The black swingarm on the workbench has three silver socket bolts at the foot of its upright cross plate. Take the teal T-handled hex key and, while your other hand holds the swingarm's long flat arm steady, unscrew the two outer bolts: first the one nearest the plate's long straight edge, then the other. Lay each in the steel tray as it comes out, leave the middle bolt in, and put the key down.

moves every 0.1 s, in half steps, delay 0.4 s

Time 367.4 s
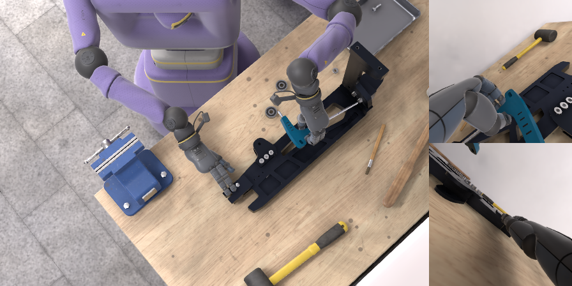C570 R477921374523591466549459423026t551588563i526630585m507630585e394881449 L539884392476597497445489583011t517475605i526448606m507448606e572872471

Ri495486513m495487513 L503494505
Ri495486513m495487513 L501492506
Ri495486513m495487513 L499488507
Ri495486513m495487512 L499488507
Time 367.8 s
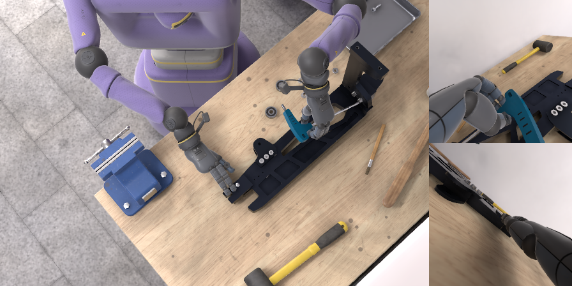C570 R477921374523591466549459423026t551588563i526630584m507630584e394881449 L540883393473596496446488583011t517475605i526448606m507448606e574872474

Ri495486513m495487512 L500490504
Ri495487513m495487512 L498498501503500496500
Ri495487513m495487512 L497506495505498496500
Ri495487513m495487512 L497518488508494489500
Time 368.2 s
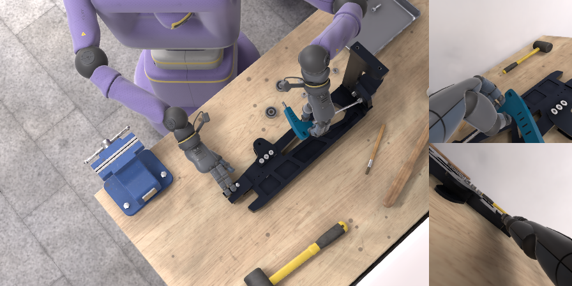C570 R477921374523591466549459423026t551588563i526630585m507630585e394881449 L541881394473596496446488583011t517475605i526448606m507448606e574871475

Ri495487513m495487512 L498526486513490485500
Ri495487513m495487512 L499532485514490482500
Ri495487513m495487512 L500532487512492483500
Ri495487513m495487513 L498530496510498484500
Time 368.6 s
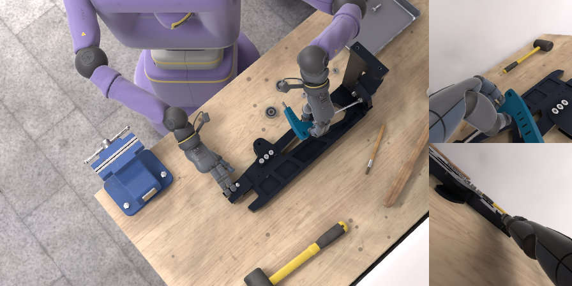C570 R477921374523591466549459423026t551588563i526630585m507630585e394881449 L540883393476597498444488582011t517475605i526448606m507448606e573871473

Ri495487513m495487513 L495526504507504486500
Ri495486513m495487513 L496514506
Ri495486513m495487513
Ri495486513m495487513
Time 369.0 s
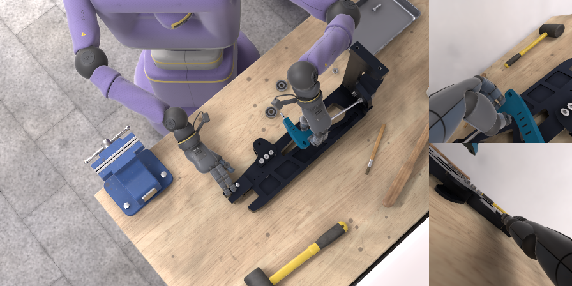C570 R477921374523591466549459423026t551588563i526630584m507630584e394881449 L540890390489599506439488578011t518475605i526448606m507448606e568872467

Ri495486513m495487512
Ri495486513m495487512 L501500502
Ri495486513m495487512 L495500498t503464482i500525484m500516491
Ri495487513m495487512 L488494494498500501500
Ri495487513m495487512 L491474500491504513500
Ri495487513m495488512 L500458509485506525500
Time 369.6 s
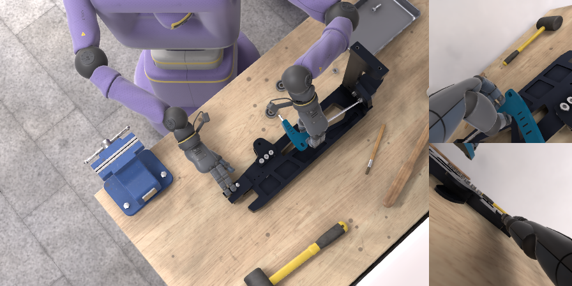C570 R477921374523591466549459423026t551588563i526630585m507630585e394881449 L540892391491599507440489579011t518475605i526448606m507448606e568873467

Ri495487513m495487512 L509456518483506526500
Ri495487513m495487512 L510464517485506520500
Ri495487513m495487512 L505478511491504513500
Ri495487513m495487512 L503490505
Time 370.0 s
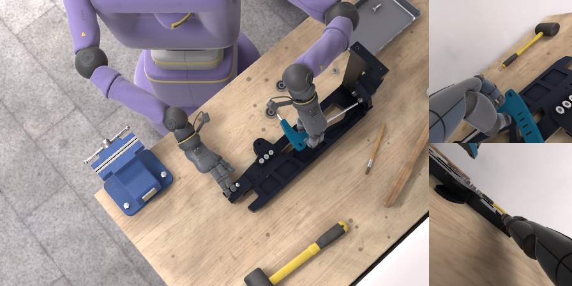C570 R477921374523591466549459423026t551588563i526630585m507630585e394881449 L539886391480598500443488581011t517475605i526449606m507449606e570873469

Ri495487513m495487512 L502496504
Ri495486513m495487512 L502494504
Ri495486513m495487512 L501492506
Ri495487513m495487512 L499488507
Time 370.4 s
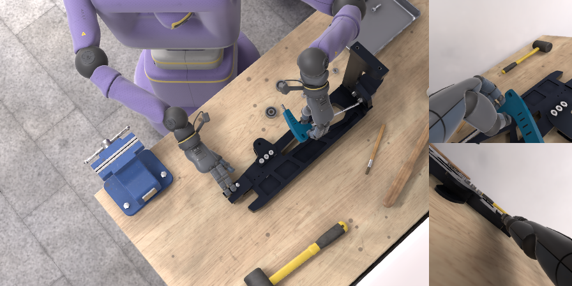C570 R477921374523591466549459423026t551588563i526630585m507630585e394881449 L540883393472596496446488583011t517475605i526449606m507449606e573873474

Ri495487513m495487512 L499488507
Ri495487513m495487512 L498490505
Ri495487513m495487512 L498496501503498496500
Ri495487513m495487512 L496506495506498493500
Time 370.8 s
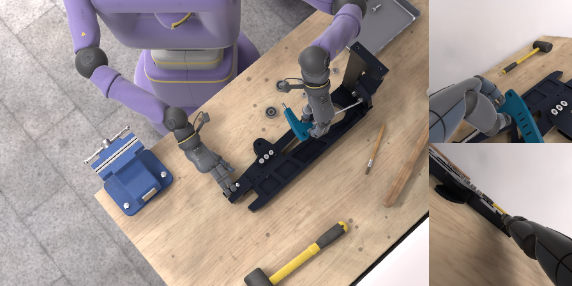C570 R477921374523591466549459423026t551588563i526630585m507630585e394881449 L540881394472596496446488583011t517475605i526449606m507449606e574872475

Ri495487513m495487512 L497518488508494489500
Ri495487513m495487513 L498526486511492486500
Ri495487513m495487513 L499532485514492482500
Ri495486513m495487513 L500532487512492483500
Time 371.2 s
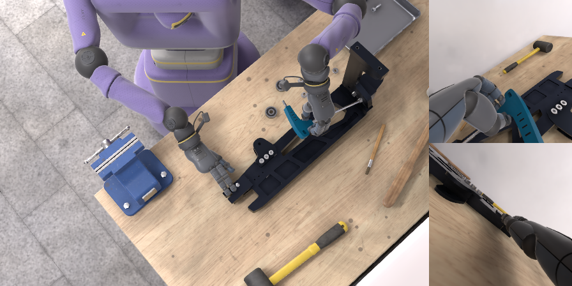C570 R477921374523591466549459423026t551588563i526630584m507630584e394881449 L540881394475597497445488583011t517475605i526449606m507449606e573872473

Ri495486513m495487513 L498530496508498485500e489500485
Ri495486513m495487513 L495526504507502486500
Ri495486513m495487513 L498514505
Ri495486513m495487513
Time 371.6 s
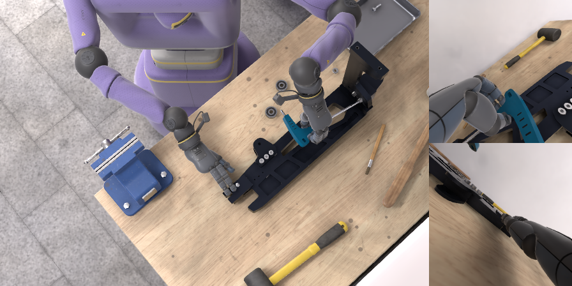C570 R477921374523591466549459423026t551588563i526630584m507630584e394881449 L540889390487599505439488578011t517475605i526449606m507449606e569873468

Ri495486513m495487513
Ri495486513m495487513
Ri495486513m495487513 L502498504
Ri495486513m495487513 L498498501
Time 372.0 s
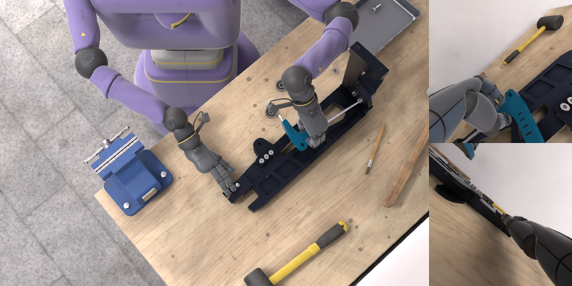C570 R477921374523591466549459423026t551588563i526630585m507630585e394881449 L540892391492599507439489579011t517475605i526449606m507449606e568873467

Ri495486513m495487513 L492498497500502500500
Ri495486513m495487512 L482498495500504500500
Ri495486513m495487512 L473496495498506501500
Ri495486513m495487512 L467494500497512504500
Ri495487513m495487512 L464494508498516505500
Ri495487513m495487512 L469494508498514505500
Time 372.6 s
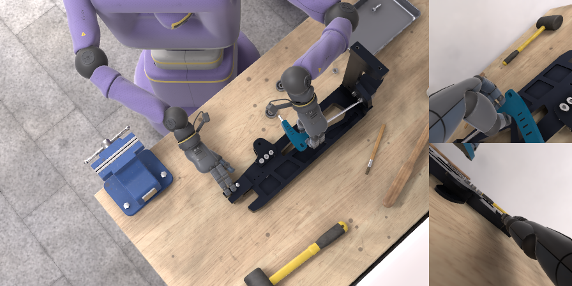C570 R477921374523591466549459423026t551588563i526630585m507630585e394881449 L538892390492599507440489579011t517475605i526449606m507449606e567873466

Ri495487513m495487512 L477496507498510505500
Ri495487513m495487512
Ri495487513m495487512 L496496502
Ri495487513m495487513
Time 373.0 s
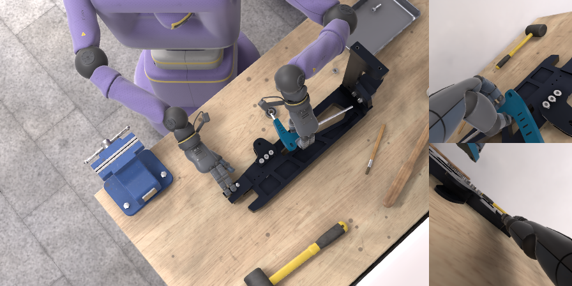C570 R477921374523591466549459423026t551588563i526630585m507630585e394881449 L531891391489599506449489585011t517475605i526449606m507449606e567874465

Ri495487513m495487513
Ri495486513m495487513 L503494501498498501500
Ri495486513m495487513 L520478506494496510500
Ri495486513m495487513 L540462510489492519500
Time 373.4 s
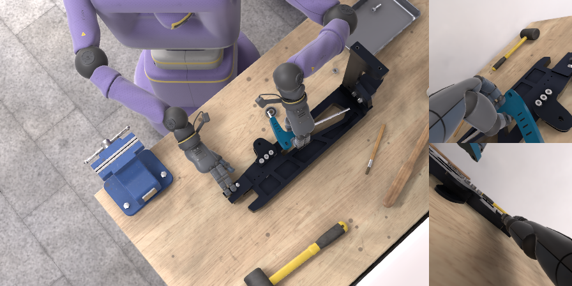C570 R477921374523591466549459423026t551588563i526630584m507630584e394881449 L530891391488599506450489586011t517475605i526449606m507449606e567874465

Ri495486513m495487513 L545458512486490522500
Ri495486513m495487512 L538464511489492519500
Ri495486513m495487512 L521478508494496512500
Ri495486513m495487512 L508492503
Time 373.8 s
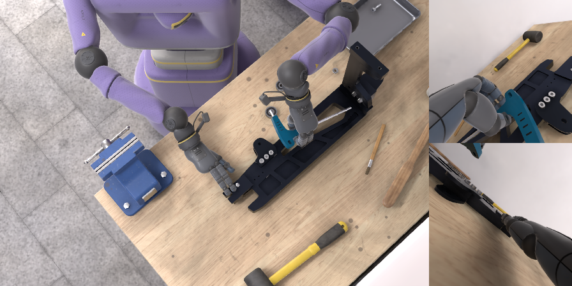C570 R477921374523591466549459423026t551588563i526630585m507630585e394881449 L536886392479598500447489584011t517475605i526449606m507449606e570873469

Ri495487513m495487512 L502498504
Ri495487513m495487512 L502496504
Ri495487513m495487512 L501490506
Ri495487513m495487512 L499488507
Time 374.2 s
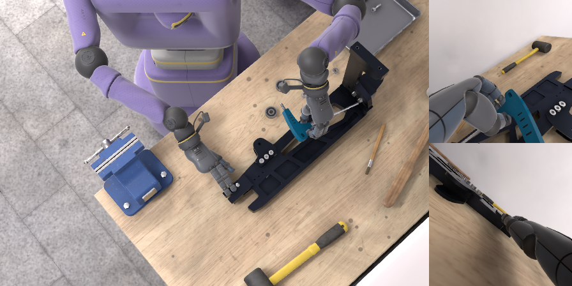C570 R477921374523591466549459423026t551588563i526630585m507630585e394881449 L540883393472596496446488583011t517475605i526449606m507449606e573873474

Ri495487513m495487512 L499488507
Ri495487513m495487512 L498490505
Ri495487513m495487513 L498496501501498497500
Ri495487513m495487513 L496506495504496494500
